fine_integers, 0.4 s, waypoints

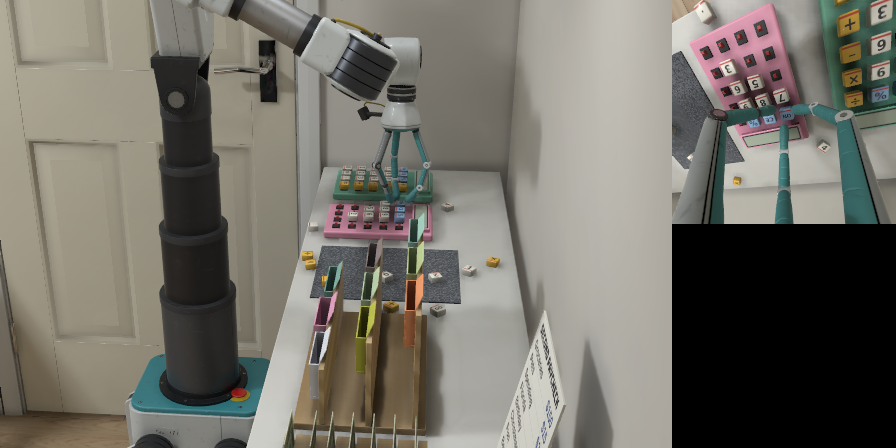R 426 79 50, 0 -14 -99, 73 67 -9, 28, tips 0 -20 199, 17 10 200, -18 11 200. Base. Camera 465 -1842 853, -8 91 -41, 100 9 0
42571,7871,4984,12312,28221,-1950,2799,0,-2037,19918,1730,981,19965,-1793,1079,19953,0,0,0

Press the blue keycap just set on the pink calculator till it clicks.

44125,9155,5018,12587,28705,-324,2830,0,-1979,19947,1751,981,19963,-1769,1054,19945,-2,55,2
